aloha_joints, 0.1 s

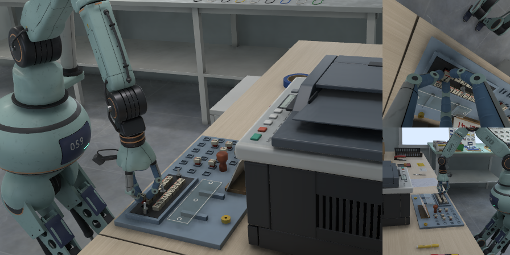R joints 26 38 108 11 29 -126, 405 -200 63, -1 4 -100, -1 100 4, 15, tips 0 -14 145, 15 8 146, -14 7 146. Torso joints 272. Base. Camera 1126 -1231 811, -44 80 -42, 89 44 -9
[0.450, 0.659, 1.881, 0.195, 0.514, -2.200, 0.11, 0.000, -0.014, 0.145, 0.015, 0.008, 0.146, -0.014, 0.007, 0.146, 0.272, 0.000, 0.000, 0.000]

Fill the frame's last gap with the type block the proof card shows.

[0.446, 0.672, 1.880, 0.191, 0.497, -2.194, 0.01, 0.000, -0.011, 0.144, 0.005, 0.005, 0.142, -0.003, 0.004, 0.142, 0.272, 0.000, 0.000, 0.000]
